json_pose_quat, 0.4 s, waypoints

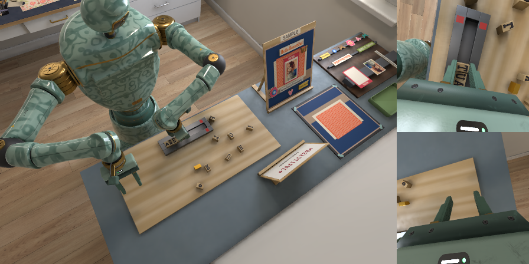R 588 -239 133, 44 -6 -90, -14 -99 0, 50. L 495 70 47, 5 38 -92, 99 -11 1, 29. Base. Camera 870 -184 913, -35 31 -88, 62 79 3
{"right": {"position": [0.588, -0.239, 0.133], "rotation": [0.014, 0.971, -0.069, 0.228], "gripper": 0.050}, "left": {"position": [0.495, 0.070, 0.047], "rotation": [0.127, -0.731, -0.654, -0.147], "gripper": 0.029}, "base": [0.000, 0.000, 0.000]}

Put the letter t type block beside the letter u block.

{"left": {"position": [0.494, 0.066, 0.040], "rotation": [0.127, -0.730, -0.655, -0.146], "gripper": 0.001}}
